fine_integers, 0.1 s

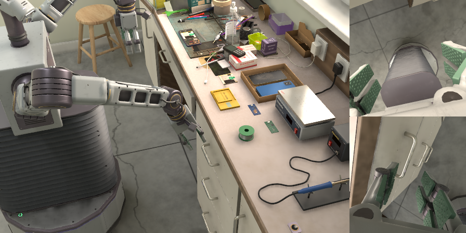R 576 -392 151, 39 2 -92, -92 -7 -39, 45. L 426 -60 388, 0 0 -100, 0 -100 0, 112. Camera 280 -1437 1171, 16 75 -64, 97 -25 -5
57592,-39235,15111,-20689,19282,-3915,4467,42625,-6006,38842,-31398,-26,26,11200

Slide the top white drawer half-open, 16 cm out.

58957,-39146,12302,-19912,19792,-4081,4467,42586,-6018,38816,-31410,-27,17,11200
